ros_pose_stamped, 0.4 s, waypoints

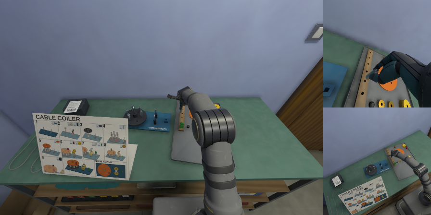R 637 21 115, 9 15 -98, 86 -51 0, 4, tips 13 26 104, 14 49 106, 5 37 56. Base. Camera 23 157 675, 74 -1 -68, -2 -100 0
pose: {position: {x: 0.6368, y: 0.0212, z: 0.1146}, orientation: {x: -0.866, y: -0.492, z: -0.076, w: 0.043}}
gripper: {position: 0.0039}
thumb: {thumb_x: 0.0126, thumb_y: 0.0263, thumb_z: 0.1044}
index: {index_x: 0.0136, index_y: 0.0487, index_z: 0.1056}
middle: {middle_x: 0.0052, middle_y: 0.0368, middle_z: 0.0555}
base: {forward: 0.0000, left: 0.0000, turn_left: 0.000}

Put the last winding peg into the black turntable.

pose: {position: {x: 0.6224, y: 0.1193, z: 0.1627}, orientation: {x: -0.807, y: -0.584, z: -0.071, w: 0.051}}
gripper: {position: 0.0006}
thumb: {thumb_x: 0.0136, thumb_y: 0.0323, thumb_z: 0.1034}
index: {index_x: 0.0136, index_y: 0.0437, index_z: 0.1046}
middle: {middle_x: 0.0052, middle_y: 0.0369, middle_z: 0.0554}
base: {forward: 0.0002, left: 0.0001, turn_left: 0.000}
